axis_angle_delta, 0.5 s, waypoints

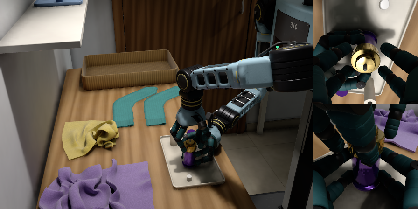R 460 132 817, 75 63 -18, 64 -76 0, 31, tips 19 -24 130, 19 24 131, -19 24 131, -19 -24 131. L 464 134 864, 0 0 -100, 99 16 0, 37, tips 19 27 131, 19 -27 131, -19 -27 131, -19 27 131. Base. Camera 676 950 1466, -12 -87 -48, -99 15 -3

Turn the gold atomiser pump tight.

right position: 0.0 0.0 0.0; rotation: 0.67 -0.73 0.08 0.1; gripper: 1.7; thumb: 0.0 0.9 -0.2; index: 0.0 -1.7 -0.5; middle: 0.0 -1.7 -0.5; ring: 0.0 1.7 -0.5
left position: 0.1 0.0 0.0; rotation: 0.00 0.00 1.00 29.5; gripper: 3.7; thumb: 0.0 0.0 0.0; index: 0.0 0.0 0.0; middle: 0.0 0.0 0.0; ring: 0.0 0.0 0.1
base: 0.0 0.0 0.0
